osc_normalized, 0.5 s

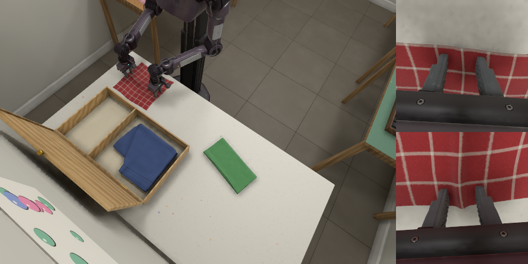R 374 -174 13, 0 0 -100, 100 1 0, 34. L 369 70 13, 0 0 -100, 100 1 0, 36. Base. Camera 937 681 1208, -39 -19 -90, -59 80 9

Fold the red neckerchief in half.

[0.001, 0.002, 0.000, 0.000, 0.000, 0.000, 0.45, -0.003, -0.002, 0.003, 0.000, 0.000, 0.000, 0.49, 0.000, 0.000, 0.000]
